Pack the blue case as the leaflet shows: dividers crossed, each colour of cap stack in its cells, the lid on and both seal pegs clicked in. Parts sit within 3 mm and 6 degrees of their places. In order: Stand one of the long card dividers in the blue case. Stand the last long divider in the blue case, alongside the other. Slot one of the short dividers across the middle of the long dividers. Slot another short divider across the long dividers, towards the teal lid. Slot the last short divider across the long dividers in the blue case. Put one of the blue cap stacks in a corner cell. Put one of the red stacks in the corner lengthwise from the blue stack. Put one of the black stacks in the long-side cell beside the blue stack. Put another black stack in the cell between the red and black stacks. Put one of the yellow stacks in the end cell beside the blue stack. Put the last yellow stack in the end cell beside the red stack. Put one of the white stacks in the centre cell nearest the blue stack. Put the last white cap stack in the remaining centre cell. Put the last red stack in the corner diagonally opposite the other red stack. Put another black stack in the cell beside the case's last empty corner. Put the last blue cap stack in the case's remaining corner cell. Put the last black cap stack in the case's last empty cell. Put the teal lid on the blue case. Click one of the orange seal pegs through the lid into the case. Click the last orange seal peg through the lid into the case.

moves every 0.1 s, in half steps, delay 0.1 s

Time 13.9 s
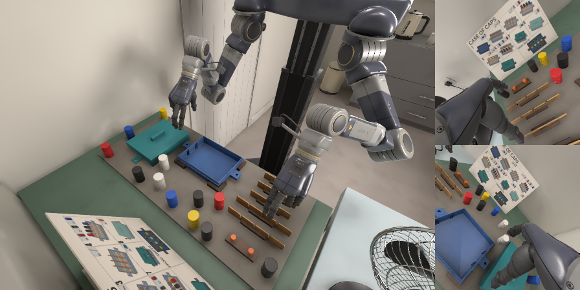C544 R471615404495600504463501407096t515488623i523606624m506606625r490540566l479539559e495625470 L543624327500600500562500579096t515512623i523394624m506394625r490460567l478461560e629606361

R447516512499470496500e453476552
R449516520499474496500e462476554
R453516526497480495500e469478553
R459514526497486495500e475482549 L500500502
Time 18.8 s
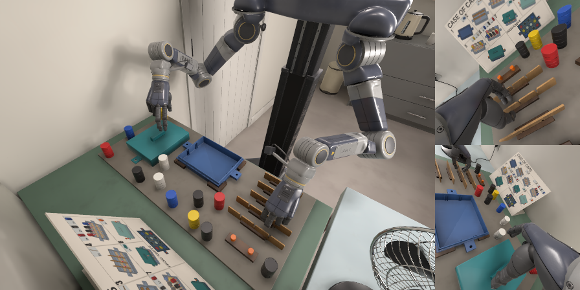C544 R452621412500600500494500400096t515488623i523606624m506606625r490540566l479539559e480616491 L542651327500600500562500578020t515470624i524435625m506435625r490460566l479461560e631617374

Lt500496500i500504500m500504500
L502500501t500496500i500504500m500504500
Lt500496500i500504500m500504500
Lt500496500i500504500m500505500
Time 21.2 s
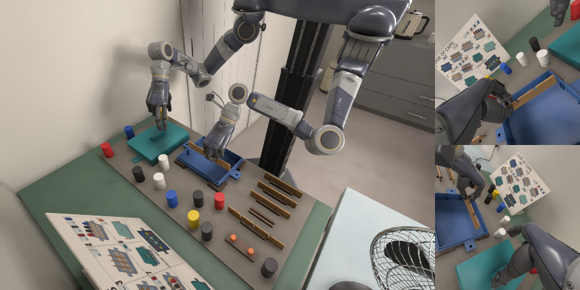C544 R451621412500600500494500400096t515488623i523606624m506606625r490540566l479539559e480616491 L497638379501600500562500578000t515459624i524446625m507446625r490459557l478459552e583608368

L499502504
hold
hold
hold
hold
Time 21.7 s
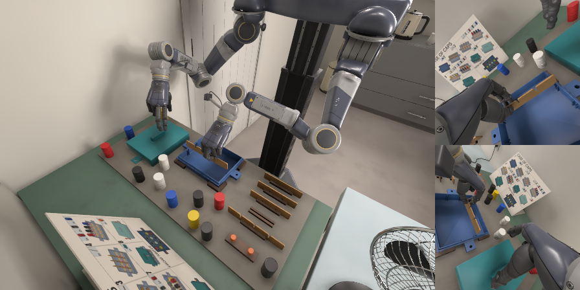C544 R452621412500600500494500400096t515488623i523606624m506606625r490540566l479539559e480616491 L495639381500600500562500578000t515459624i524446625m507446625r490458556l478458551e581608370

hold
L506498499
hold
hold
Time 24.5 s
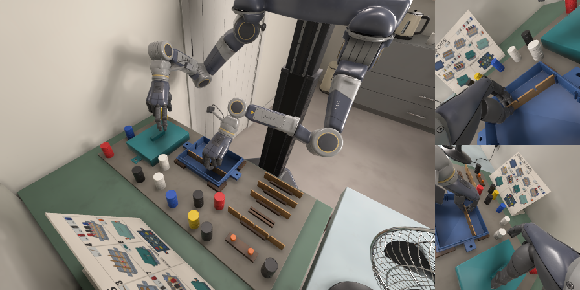C544 R452621412500600500494500400096t515488623i523606624m506606625r490540566l479539559e480616491 L496652380496600496564505577000t516459624i524446625m507447625r490457557l479460553e587613372

hold
hold
hold
L502502501t501490497i499504499m499505498l500501501
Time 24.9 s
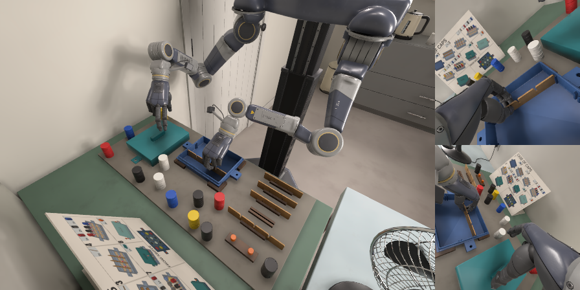C544 R452621412500600500494500400096t515488623i523606624m506606625r490540566l479539559e480616491 L496652380496600496564506577000t516459624i524446625m507446625r490457557l479461553e587613372

L502504501t500499500i500500501m500501500l500500501
L502502501t500501500i500499500m500499500l500499500
Lt500502499i500497499m500497499l500499500
L502500501t500503499i500496499m500496499
L502494501t500508500i500492500m500491500r500501502l500500501
L502476501t500513501i500488501m500488501r500500504l501501504
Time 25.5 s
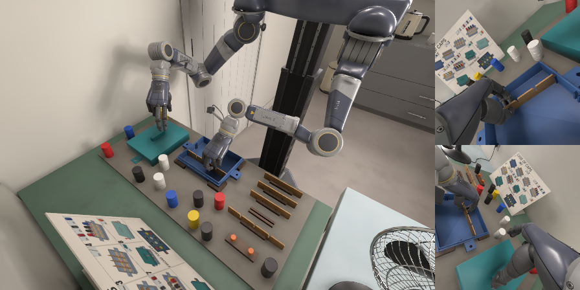C544 R451621412500600500494500400096t515488623i523606624m506606625r490540566l479539559e480616491 L496652380497600496564505577004t515462624i524443625m507443624r490457556l479460553e587613372

L503460497t500511501r500501504
L516458480r500500504l500500504
L529464458502500500500m499498500
L547476429r500500502l500500502e551494472
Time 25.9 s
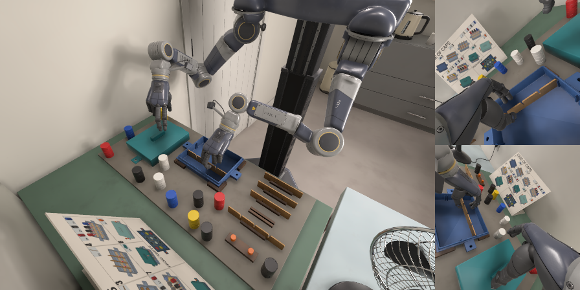C544 R451621412500600500494500400096t515488623i523606624m506606625r490540566l479539559e480616491 L497646379496600496564505577028t515474625i524431626m507432625r490458561l479461557e587612371

L560486408501498498500r500500502
L569492399
L569496399501500498500r500501501e577500486
L567498400501500498500r500501501e573494487
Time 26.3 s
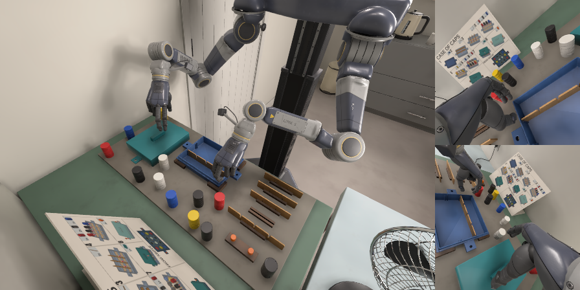C544 R452621412500600500494500400096t515488623i523606624m506606625r490540566l479539559e480616491 L508642360498600497563503578029t515475625i524431626m506431625r490458564l479461559e601612366

L566500398e566494491
L566500398502498500500r500501501e560492494
L567500400501498498500e554488495
L564504405r500501501e546488495
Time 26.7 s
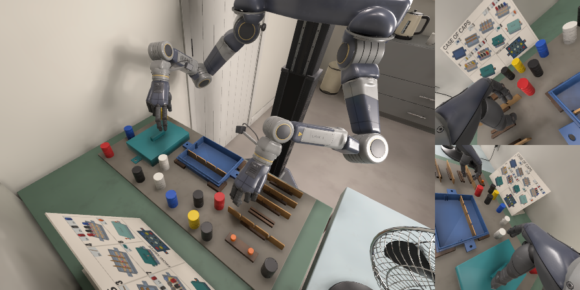C544 R452621412500600500494500400096t515488623i523606624m506606625r490540566l479539559e480616491 L522642338499600499563502578029t515475625i524431626m506431625r490459565l479461559e616611364

L559508412e536490496
L542516436502498500500e525494500
L525520465
L511514487
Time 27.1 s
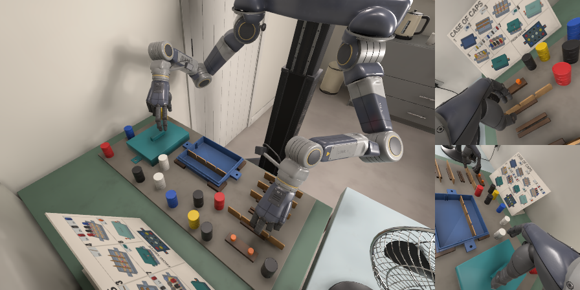C544 R452621412500600500494500400096t515488623i523606624m506606625r490540566l479539559e480616491 L534645319500600500562500578029t515475625i524431626m506431625r490460566l479461559e625609363

hold
hold
L500498502
hold
hold
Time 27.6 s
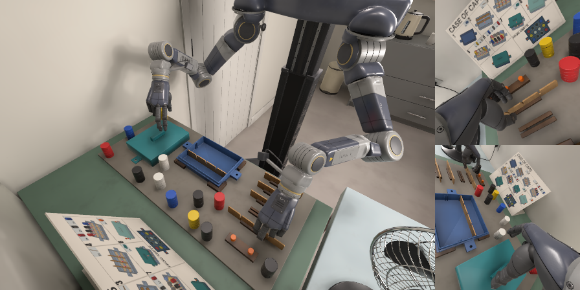C544 R452621412500600500494500400096t515488623i523606624m506606625r490540566l479539559e481616491 L535646317500600500562500579029t515475625i524431626m506431625r490460566l479461559e625609364

hold
hold
L499498502
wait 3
L502512501t500494500i500507500m500504501
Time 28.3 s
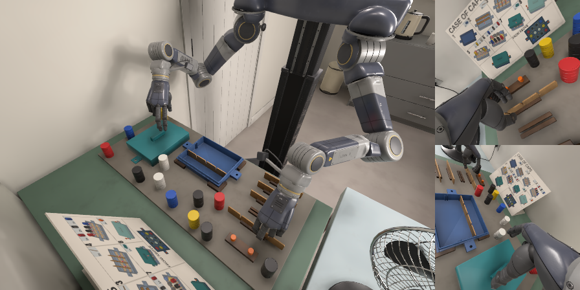C544 R452621412500600500494500400096t515488623i523606624m506606625r490540566l479539559e481616491 L535646317500600500562500579029t515475625i524431626m506431625r490460566l479461559e625609363

L500526502
L500530502t500494500i500507500m500505500
L499526502t500495500i500507500m500506500
L500514502t500495500i500507500m500506500
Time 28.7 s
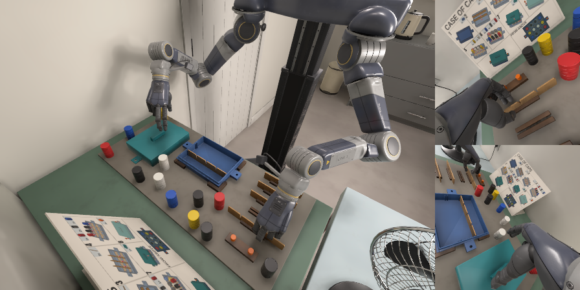C544 R452621412500600500494500400096t515488623i523606624m506606625r490540566l479539559e481616491 L535651317500600500562500579018t515470625i524438626m506435626r490460566l479461559e625611365

Lt499495500i500507500m500506500
Lt499495499i500507499m500506499
Lt500495499m500506499
Lt500495500i499502499m500505500
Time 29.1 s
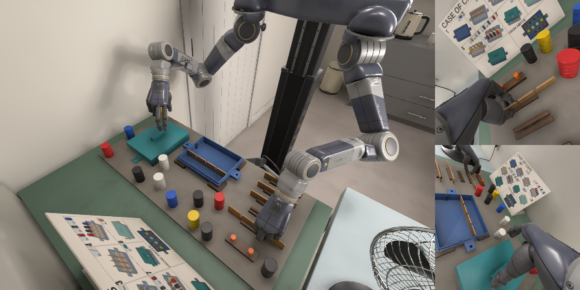C544 R452621412500600500494500400096t515488623i523606624m506606625r490540566l479539559e481616491 L535653318500600500562500579004t515463625i524446626m506443626r490460566l479461559e625612366

Lt500501500m500505500
Lt501496499i498504499m500501499
L502496501t501488496i498508498m500504497r500500498l500500498
L502476501t502481492i498511496m500507495r500500497l501500497
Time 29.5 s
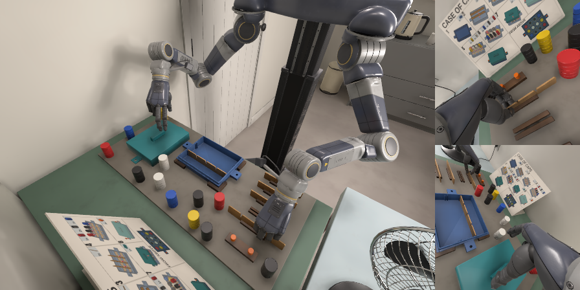C544 R452621412500600500494500400096t515488623i523606624m506606625r490540566l479539559e481616491 L535653317500600500562500579001t515463625i524447626m506447626r490460566l479461559e625612366

L500450502t502481492r500500497
L499416504t502481492i497513495m499509496r500500497l501499497e497466468
L496392511i496511496r500500497e495456460
L483406543r500500497l500500498e482466469
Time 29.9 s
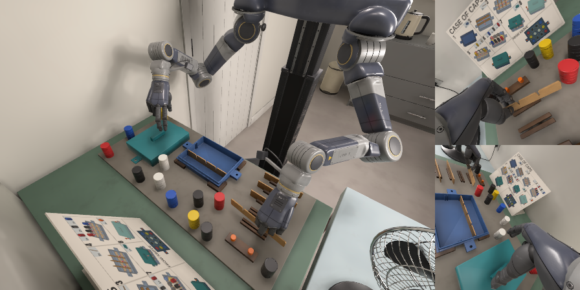C544 R452621412500600500494500400096t515488623i523606624m506606625r490540566l479539559e481616491 L535642318500600500562500579000t515460624i525449626m507446625r490460562l479461556e625608362

L466438582m499510495r500500497l500500498e467484481
L454470608e455500492
L450490619e446506498
L449498621r499499498l500499498e439508502
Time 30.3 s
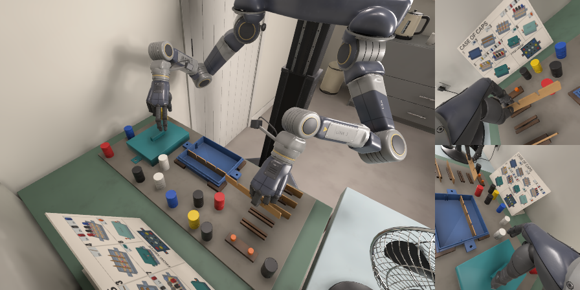C544 R452621412500600501494501400096t515488623i523606624m506606625r490540566l479539559e480616491 L528628333500600500562500579000t515460624i523449626m507447625r491460559l479460553e619604358

L449500621e429506504
L449500621e420504509
L449500621r500498499l500499499e413500514
L451500621e408496520
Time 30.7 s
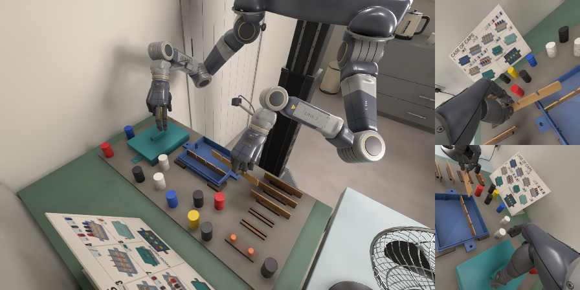C544 R452621412500600501494500400096t515488623i523606624m506606625r490540566l479539559e480616491 L517628359500600500562500579000t515460624i523449626m507447625r490459557l479459551e604605359

L452504616e408496526
L457520603e423502533
L465538584
L483548549
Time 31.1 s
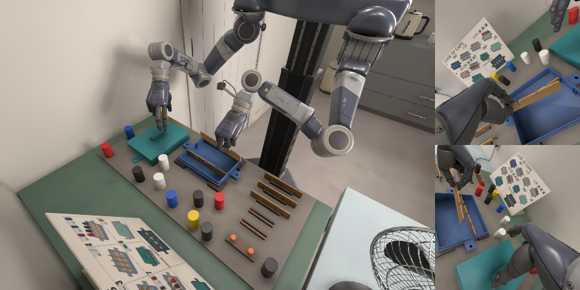C544 R451621412500600500494500400096t515488623i523606624m506606625r490540566l479539559e480616491 L506630384500600500562500579000t515460624i523449626m507447625r490458556l478458551e585605365

L498546517
L504528501
hold
L502500500
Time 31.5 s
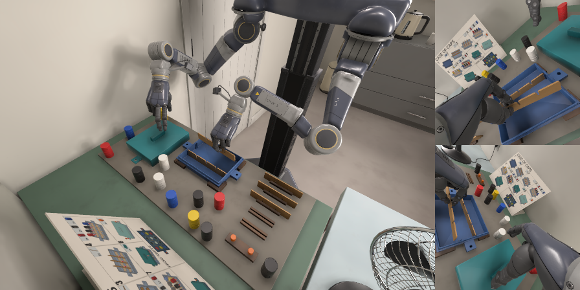C544 R452621412500600500494500400096t515488623i523606624m506606625r490540566l479539559e480616491 L503639391500600500562500579000t515460624i523449626m507447625r490458556l478458551e583609369

hold
L502498500
hold
hold
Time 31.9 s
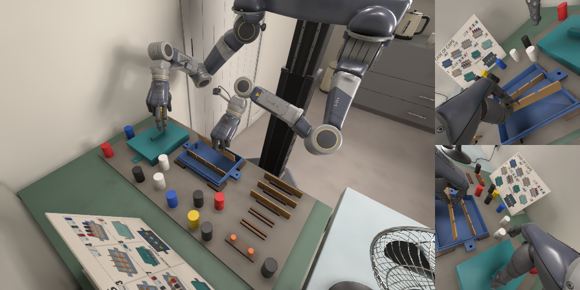C544 R451621412500600500494500400096t515488623i523606624m506606625r490540566l479539559e480616491 L503639390500600500562500579000t515460624i523449626m507447625r490458556l478458551e583609369

Lt503482493i498510496m498510494
hold
L504500499
hold
hold
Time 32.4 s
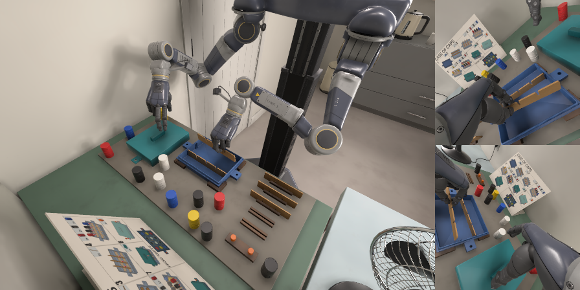C544 R451621412500600500494500400096t515488623i523606624m506606625r490540566l479539559e480616491 L503639390500600500562500579000t515461624i524449626m506447625r490458556l478458551e583609369

hold
Li497509496m499509495l501501502
hold
Lr500499499l501501502
Ll501501501
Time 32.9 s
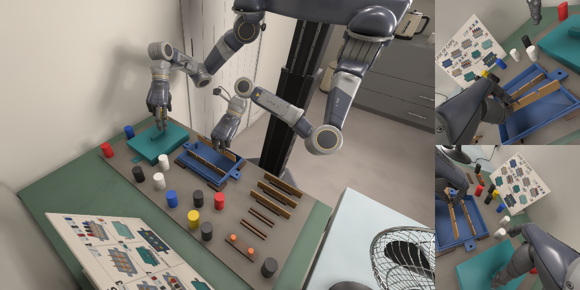C544 R451621412500600500494500400096t515488623i523606624m506606625r490540566l479539559e480616491 L503639390500600500562500579000t515460624i524448626m506447625r490458556l479459552e583609369

Ll501501501
Ll501501501
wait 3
L502504500496498507500
L502508500492494516500
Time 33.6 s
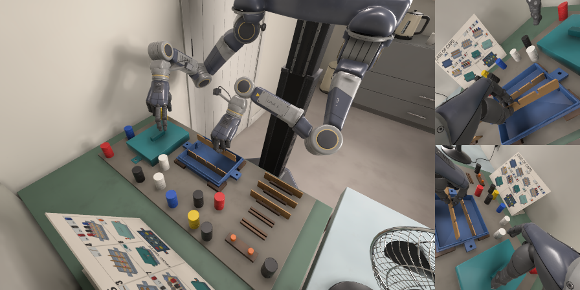C544 R451621412500600500494500400096t515488623i523606624m506606625r490540566l479539559e480616491 L503639390500600500562501579000t515460624i524448626m506447625r490457556l479461553e583609369

L504510501492494516500
L504506501493496512500
hold
hold
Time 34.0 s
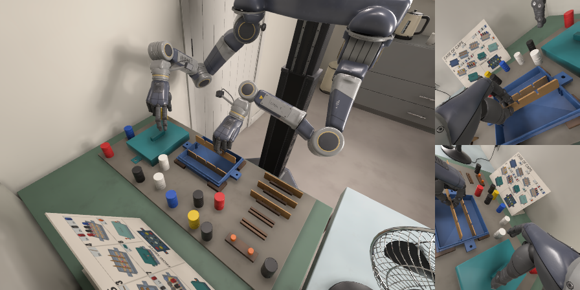C544 R452621412500600500494500400096t515488623i523606624m506606625r490540566l479539559e480616491 L503641390490599494558511580000t515460624i524448626m506447625r490457556l479461553e587612370

hold
L502500500
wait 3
L502500501e499496496
L502504501500498502500e499496496
